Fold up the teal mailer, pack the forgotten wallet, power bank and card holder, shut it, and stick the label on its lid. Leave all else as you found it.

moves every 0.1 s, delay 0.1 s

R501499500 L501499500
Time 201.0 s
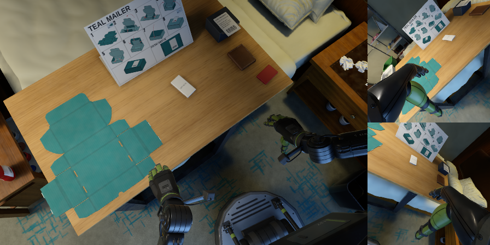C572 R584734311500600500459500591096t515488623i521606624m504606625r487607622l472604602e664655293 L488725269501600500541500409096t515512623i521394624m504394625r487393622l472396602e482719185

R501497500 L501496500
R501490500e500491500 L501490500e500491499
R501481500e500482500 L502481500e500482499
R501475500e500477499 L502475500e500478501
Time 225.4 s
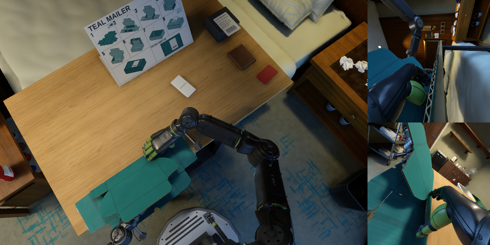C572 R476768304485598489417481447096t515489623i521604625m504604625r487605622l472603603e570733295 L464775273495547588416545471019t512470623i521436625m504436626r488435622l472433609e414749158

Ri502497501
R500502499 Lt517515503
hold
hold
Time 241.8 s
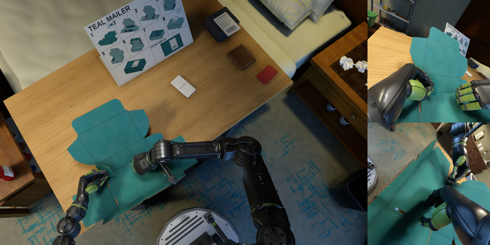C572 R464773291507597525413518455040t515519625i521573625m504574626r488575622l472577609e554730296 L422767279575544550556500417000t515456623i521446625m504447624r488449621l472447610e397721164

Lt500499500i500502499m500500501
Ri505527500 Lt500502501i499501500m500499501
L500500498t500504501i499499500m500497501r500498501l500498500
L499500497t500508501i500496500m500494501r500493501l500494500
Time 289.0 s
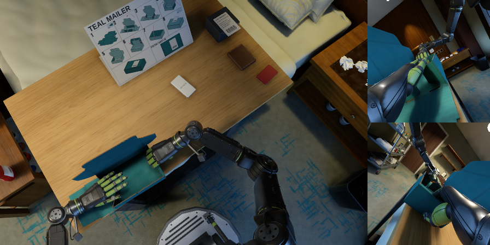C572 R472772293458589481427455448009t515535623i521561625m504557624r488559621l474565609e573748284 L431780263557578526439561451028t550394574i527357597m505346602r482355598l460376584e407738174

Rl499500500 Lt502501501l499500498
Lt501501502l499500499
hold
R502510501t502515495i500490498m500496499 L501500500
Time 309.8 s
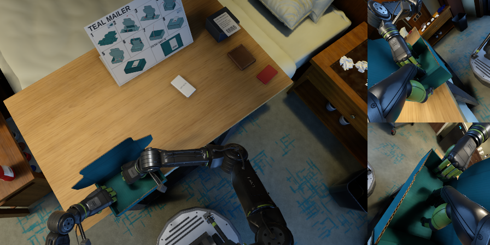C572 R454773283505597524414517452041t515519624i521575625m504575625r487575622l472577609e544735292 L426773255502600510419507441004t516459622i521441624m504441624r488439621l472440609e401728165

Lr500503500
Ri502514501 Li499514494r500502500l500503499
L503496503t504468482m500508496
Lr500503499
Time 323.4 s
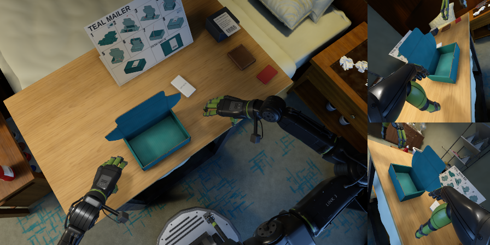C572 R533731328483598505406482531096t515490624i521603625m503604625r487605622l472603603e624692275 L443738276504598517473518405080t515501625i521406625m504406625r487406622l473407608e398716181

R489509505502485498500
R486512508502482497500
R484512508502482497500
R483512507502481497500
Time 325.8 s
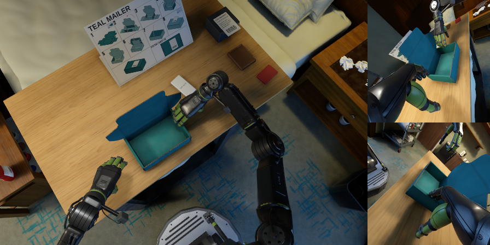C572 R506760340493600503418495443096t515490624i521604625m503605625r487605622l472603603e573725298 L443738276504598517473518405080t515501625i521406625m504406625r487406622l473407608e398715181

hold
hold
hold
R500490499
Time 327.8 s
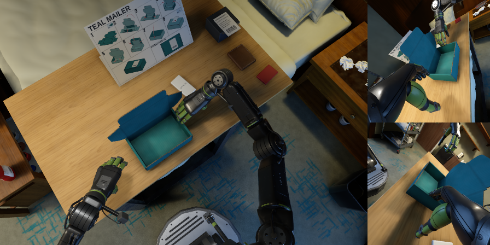C572 R509759342489599502418492443096t515490624i521604625m504606625r487605622l472603603e574724299 L443738276504598517473518405080t515501625i521406625m504406625r487406622l473407608e398716181

R500495498
R500480498502501496500
R500468492501504498500m500498501
R501466485500508500500m501500500
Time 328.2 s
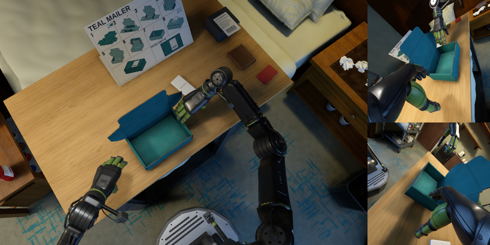C572 R509754342492600503417495444096t515490624i521603625m503603626r487605622l472603603e574722299 L443738276504598517473518405080t515501625i521406625m504406625r487406622l473407608e398716181

R503475482500513502500m501501499
R503485482499516503500
R502492481498518503500m500501499
R501495481498518503500
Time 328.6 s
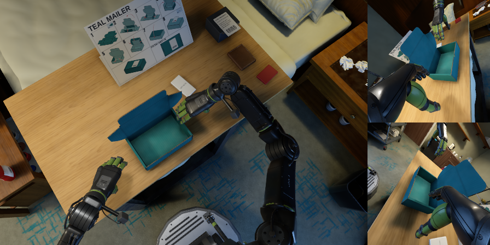C572 R510745335490599504408492462096t515490624i521603625m504604626r487605622l472603603e584723297 L443738276504598517473518405080t515501625i521406625m504406625r487406622l473407608e398716181

R502496480498518503500e531499487
R502496479498518503500
R502497479498518503500
R502498480498518504500
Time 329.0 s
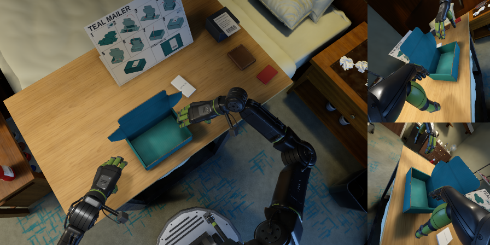C572 R510744326487599504401487488096t515490624i521603625m504604625r487605622l472603603e597723291 L443738276504598517473518405080t515501625i521406625m504406625r487406622l473407608e398716181

R502498480498518504500
R502498479498518503500
R502499479499518503500
R501499479499517503500
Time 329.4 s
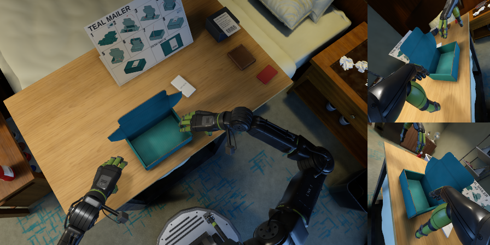C572 R511744318483598506403482516096t515490624i521603625m504604625r487605622l472603603e609719285 L443738276504598517473518405080t515501625i521406625m504406625r487406622l473407608e398716181

R501498479498517503500
R501498480498517503500
R501499487499511502500
R500499495
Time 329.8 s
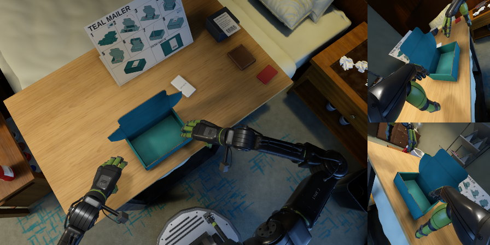C572 R512744310480598509410478539096t515490624i521603625m504604625r487605622l472603603e616713281 L443738276504598517473518405080t515501625i521406625m504406625r487406622l473407608e398716181

hold
hold
hold
B500496501
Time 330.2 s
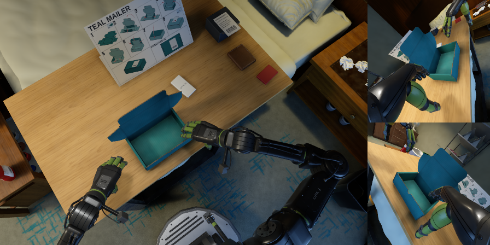C572 R511744310480598509411478540096t515490624i521603625m504604625r487605622l472603603e616713280 L443738276504598517473518405080t515501625i521406625m504406625r487406622l473407608e398716181

B500488504
B500479508
B501471511
B501463513
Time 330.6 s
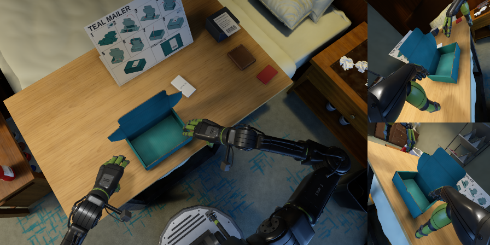C572 R514743312480598509410478538096t515490624i521603625m504604625r487605622l472603603e619713284 L446738278504598518474518405080t515501625i521406625m504406625r487406622l473407608e402716182

B501456515
B502450518
B502445520
B502441522
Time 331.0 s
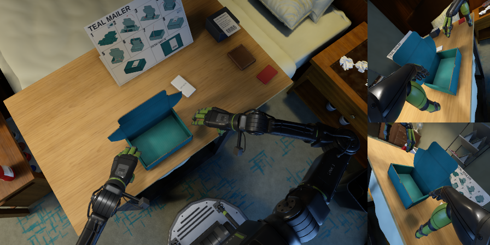C572 R524743324480598508408478534096t515490624i521603625m504604625r487605622l472603603e629713300 L457738286503598518479518404080t515501625i521406625m504406625r487406622l473407608e417716188

B502438522
B502435523
B502435523
B502436523
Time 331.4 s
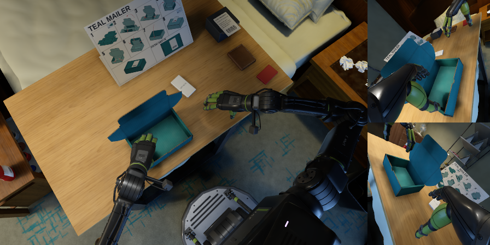C572 R536744341479598506406478528096t515490624i521603625m504604625r487605622l472603603e642713323 L472738299502598518485518403080t515501625i521406625m504406625r487406622l473407608e438716197

B502438523
B502440522
B502444520
B502449518
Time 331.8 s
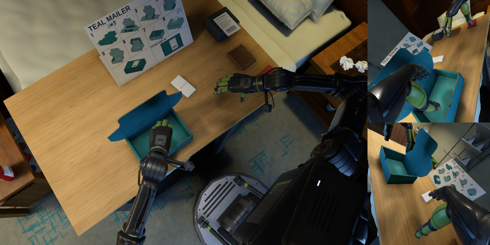C572 R546744358479598505405478521096t515490624i521603625m504604625r487605622l472603603e653713348 L486738311501598518492518402080t515501625i521406625m504406625r487406622l473407608e458716208

B501455516
B501462514
R500498497500500500500 B501470511
R499498497 B501477508
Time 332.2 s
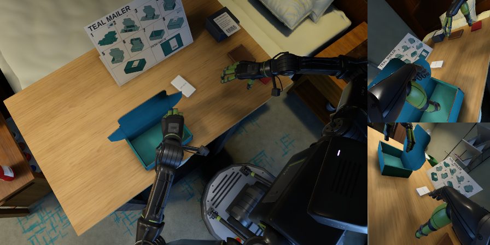C572 R553744370479598504404478517096t515490624i521603625m504604625r487605622l472603603e661713366 L495738321500598518496518402080t515501625i521406625m504406625r487406622l473407608e473716217

B500486505
hold
hold
hold
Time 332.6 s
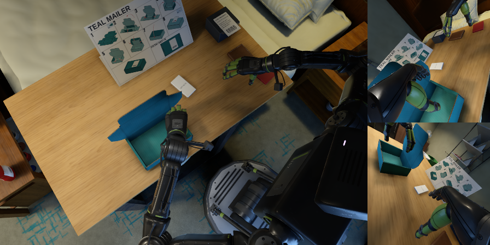C572 R555744374478598503404478516096t515490624i521603625m504604625r487605622l472603603e663713373 L497738324500598518498518402080t515501625i521406625m504406625r487406622l473407608e478716220

hold
hold
hold
hold
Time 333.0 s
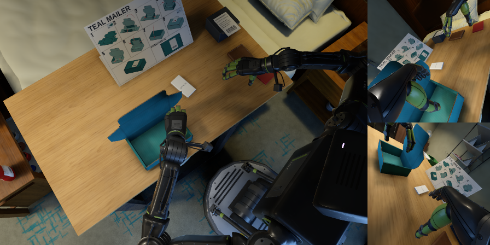C572 R555744373479598503404478516096t515490624i521603625m504604625r487605622l472603603e663713372 L497738323500598518498518402080t515501625i521406625m504406625r487406622l473407608e478716220

hold
hold
R504503513501493498500t500498499i500503499m500502500r500502500l499502499
R509506529501486496500
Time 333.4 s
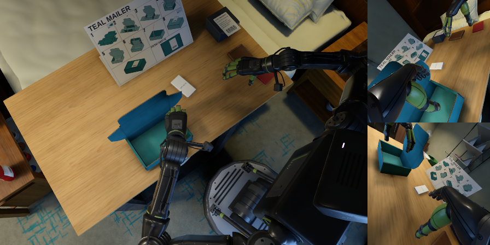C572 R555744374479598503403479514096t515490624i521603625m504604625r487605622l472603603e663713372 L497738323500598518498518402080t515501625i521406625m504406625r487406622l473407608e478716220

R511507536501483495500m500502500
R511507535501483495500
R510507533502482496500
R510507533502482496500
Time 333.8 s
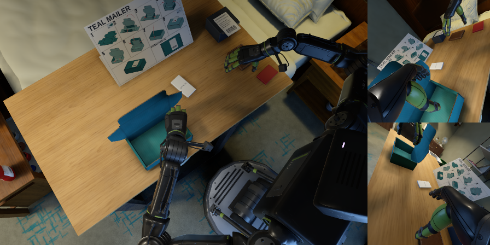C572 R560748389486599500401486490096t515488623i521606624m504606625r487607622l472604602e662713373 L497738324500598518498518402080t515501625i521406625m504406625r487406622l473407608e478716220

R510507534502482495500
R510507533502483495500
R510507533502483495500
R510508533502482495500
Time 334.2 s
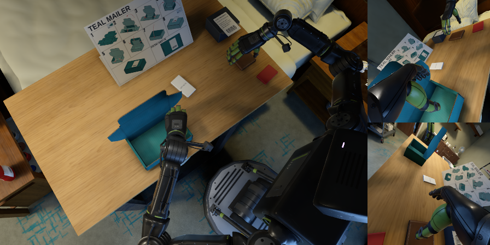C572 R564751404493600499407493464096t515488623i521606624m504606625r487607622l472604602e651719376 L497738323500598518498518402080t515501625i521406625m504406625r487406622l473407608e478716220

R509508533502483495500
R509507531502484495500
R506503518502490497500
hold
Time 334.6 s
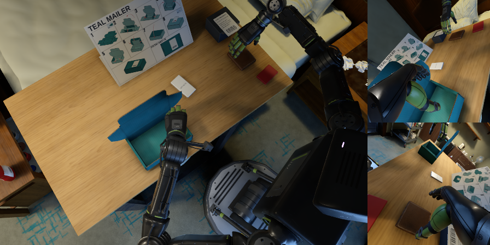C572 R568755418499600499418499443096t515488623i521606624m504606625r487607622l472604602e635720380 L497738324500598518498518402080t515501625i521406625m504406625r487406622l473407608e478716220

R501499500
hold
hold
hold
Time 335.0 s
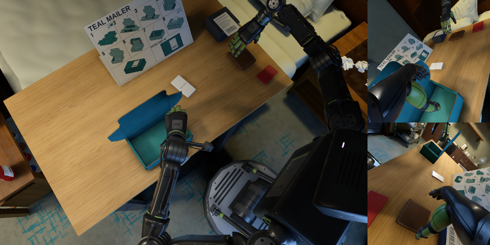C572 R568755419499600500419500442096t515488623i521606624m504606625r487607622l472604602e633719380 L497738323500598518498518402080t515501625i521406625m504406625r487406622l473407608e478716220

hold
hold
R501498498
hold
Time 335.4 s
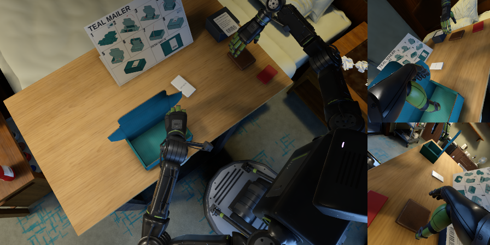C572 R568755419500600500418500442096t515488623i521606624m504606625r487607622l472604602e633719380 L497738323500598518498518402080t515501625i521406625m504406625r487406622l473407608e478716220

hold
hold
hold
hold
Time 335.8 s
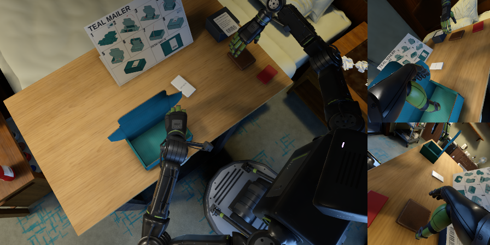C572 R569755419500600500418500442096t515488623i521606624m504606625r487607622l472604602e634719380 L497738323500598518498518402080t515501625i521406625m504406625r487406622l473407608e478716220

hold
hold
hold
hold
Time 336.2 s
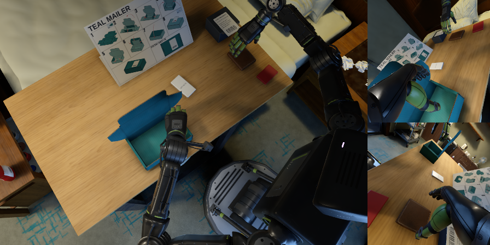C572 R569755419500600500418500442096t515488623i521606624m504606625r487607622l472604602e634719380 L497738323500598518498518402080t515501625i521406625m504406625r487406622l473407608e478716220

hold
hold
hold
hold
